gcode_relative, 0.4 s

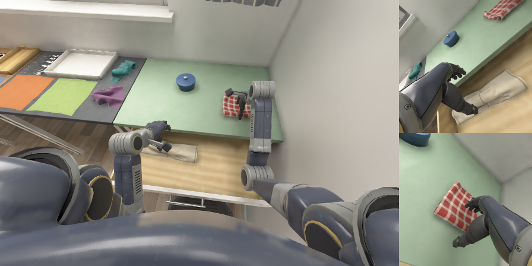R 564 -144 862, -7 0 -100, 100 0 -7, 90, tips 15 -6 125, 21 99 125, 4 99 126, -13 100 122, -28 99 105. L 360 203 853, 7 -1 -100, -99 11 -7, 89, tips 15 5 124, 21 -99 125, 4 -99 125, -12 -100 121, -27 -97 106. Base. Head 7 60. Camera 99 8 1396, 49 6 -87, 12 -99 0

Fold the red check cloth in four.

T1 G91 G1 X-2.3 Y-0.1 Z-31.5 A-0.1 B0.6 C0.0 S89.6
T2 G91 G1 X0.0 Y0.0 Z0.0 A0.0 B0.0 C0.0 S89.2
